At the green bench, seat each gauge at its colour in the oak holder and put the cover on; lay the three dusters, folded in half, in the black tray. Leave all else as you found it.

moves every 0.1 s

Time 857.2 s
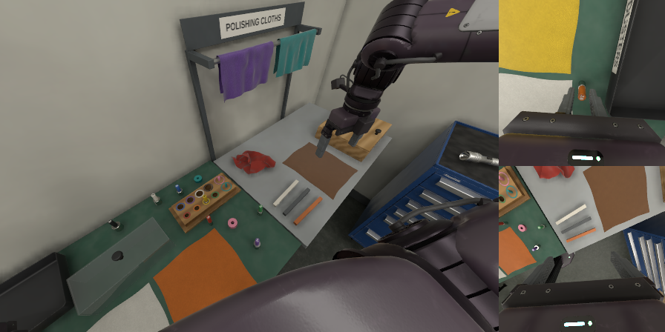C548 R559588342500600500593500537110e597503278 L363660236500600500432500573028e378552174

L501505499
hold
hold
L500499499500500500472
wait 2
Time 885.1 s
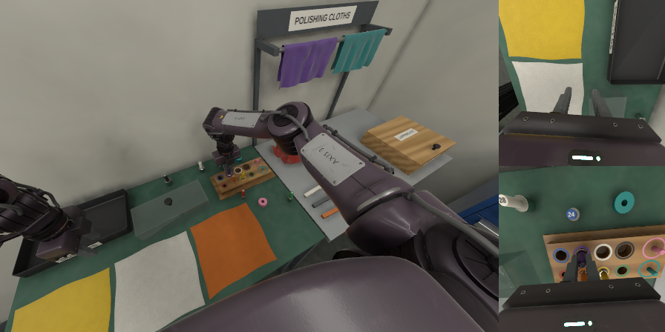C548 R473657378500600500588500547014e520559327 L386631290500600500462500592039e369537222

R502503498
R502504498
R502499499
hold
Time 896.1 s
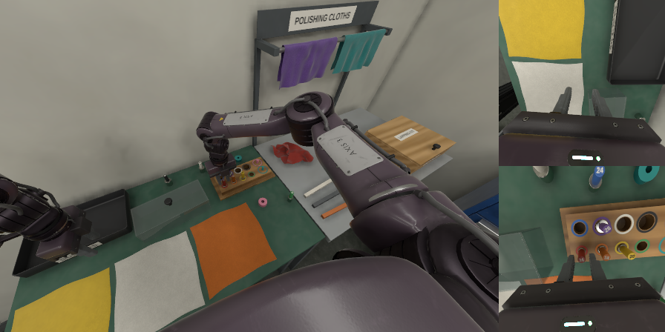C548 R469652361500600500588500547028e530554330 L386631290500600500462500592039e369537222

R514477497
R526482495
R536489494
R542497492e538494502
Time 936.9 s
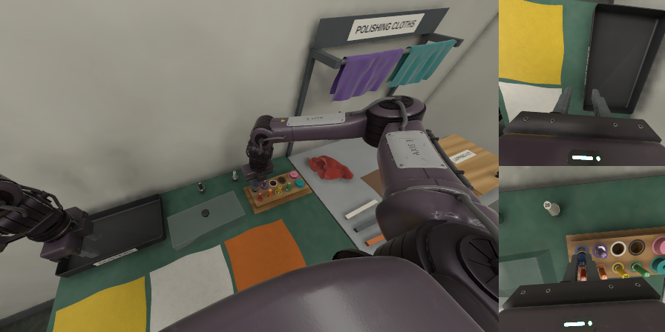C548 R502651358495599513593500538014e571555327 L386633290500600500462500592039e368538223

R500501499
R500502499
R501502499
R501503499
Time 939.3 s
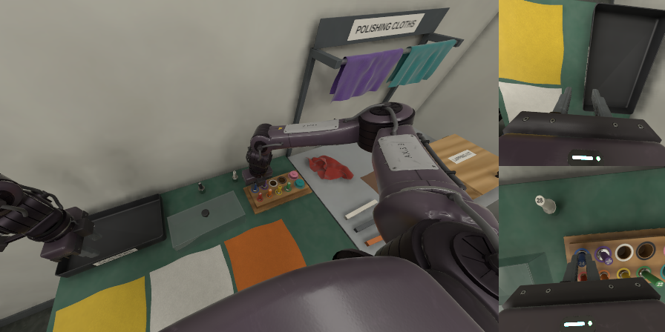C548 R502659358495599513593500538014e570559327 L386633290500600500462500592039e368538223

hold
hold
R500499499500500500514
hold
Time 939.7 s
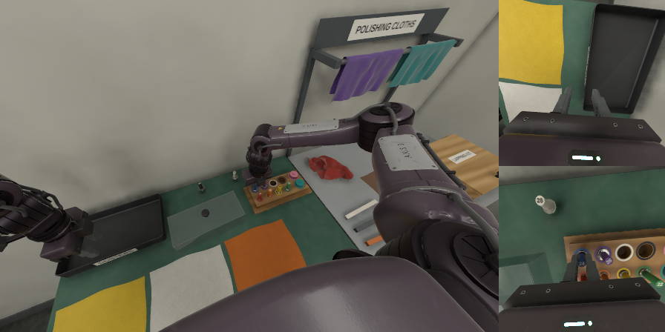C548 R502659358495599513593500538014e570559328 L386633290500600500462500592039e368538223

hold
R501500499
hold
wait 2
R501493499
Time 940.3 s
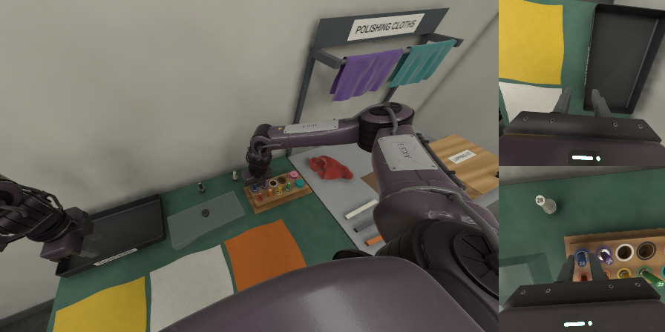C548 R502659358495599513593500538028e570559328 L386633290500600500462500592039e368538223

R501487499
R500481500
R497477502
R488481510501500501500
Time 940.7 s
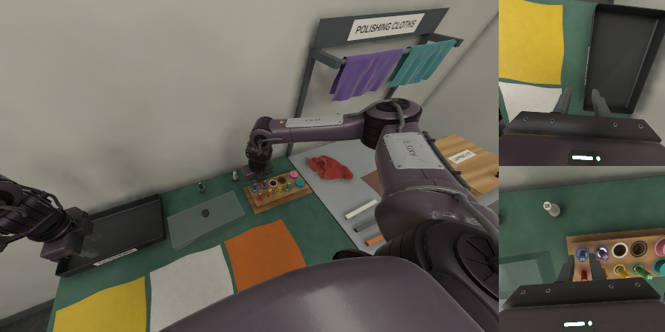C548 R502651359495599513593500538028e571556327 L386633290500600500462500592039e368538223

R477488518502500501500
R470495524503500501500
R466499527505500502503e463499508
R467502527505500502500
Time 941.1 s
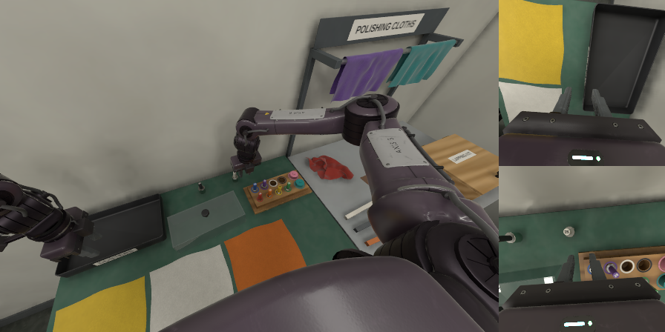C548 R489649369493598518593500538028e559555330 L386633290500600500462500592039e369538223

R470504524504500502500
R479513517503500502500
R489520510
R496522504
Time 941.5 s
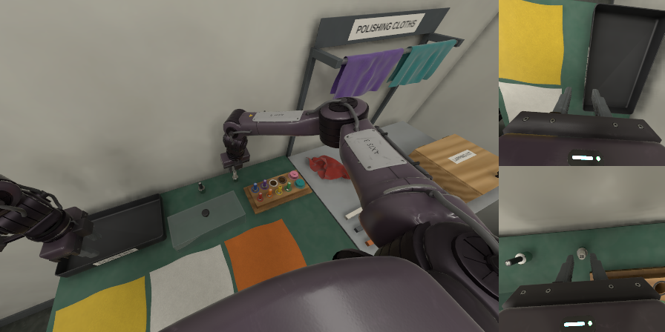C548 R479654377491597521593500538031e548559332 L386633290500600500462500592039e369538222

R500519501501500500500
R502515499
R502510499
R501505499
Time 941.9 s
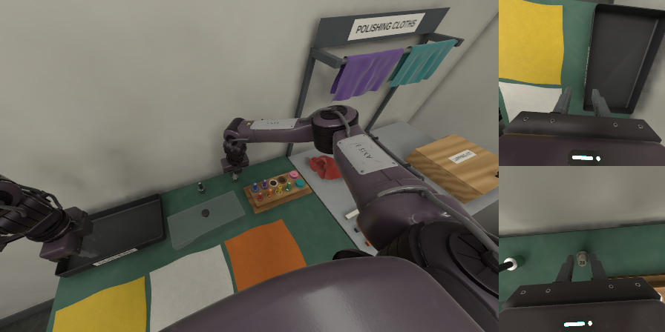C548 R479661378491597522593500538031e546563331 L386633290500600500462500592039e369538222

hold
hold
R502499499500500500469
hold
hold
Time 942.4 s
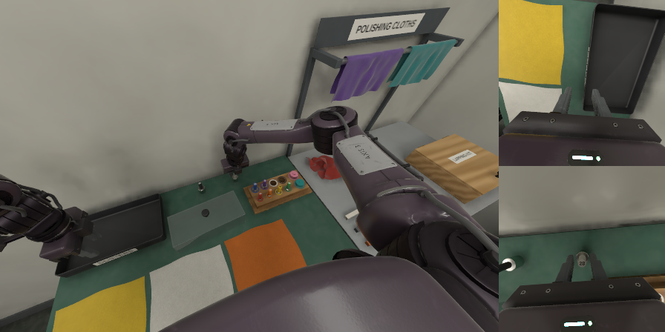C548 R479661378491597522593500538025e546563331 L386633290500600500462500592039e369538222

hold
hold
hold
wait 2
R501493499
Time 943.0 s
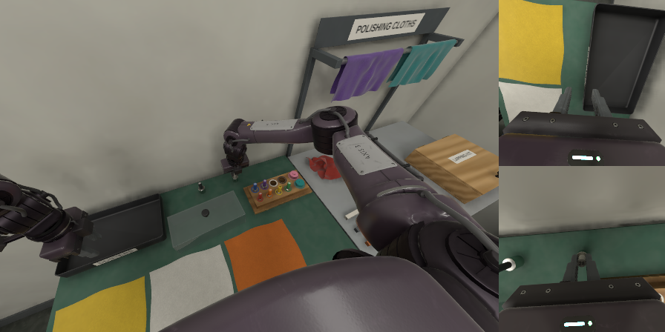C548 R479661378491597522593500538014e546563331 L386633290500600500462500592039e369538222

R503487499
R509481500
R517478501e516487500
R527481503e523487499
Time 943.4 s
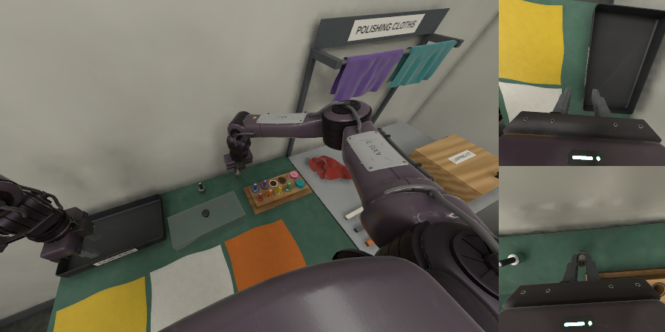C548 R484654378491597522593500538014e551560331 L386634290500600500462500592039e369538222

R534487504e526491498
R538491504e529494496
R539491504e528494495
R540492503e529495493
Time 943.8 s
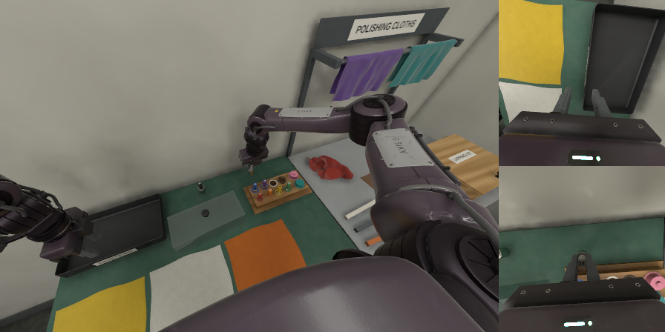C548 R498650380491597522593500538014e564555329 L386633290500600500462500592039e368538222

R539492501e528495492
R538492494
R535493487
R530496480
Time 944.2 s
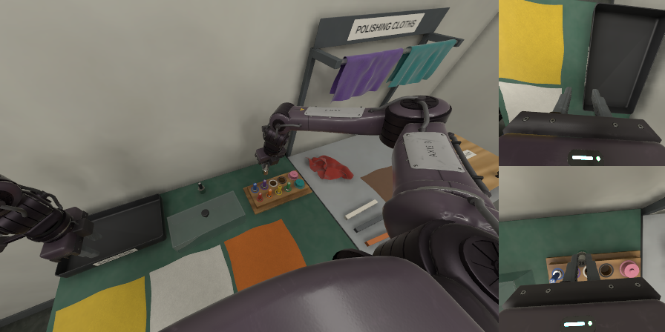C548 R516647377491597522593500538014e579553324 L386633290500600500462500592039e368538222

R523499475
R517502477
R512506481
R507509489
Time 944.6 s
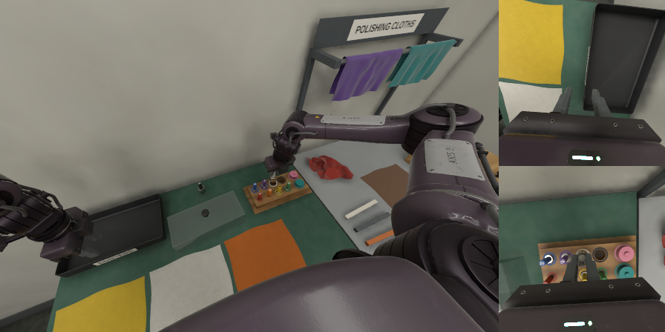C548 R523649368491597522593500538014e589554318 L386633290500600500462500592039e368538223

R503509495
R501505498
hold
hold
hold
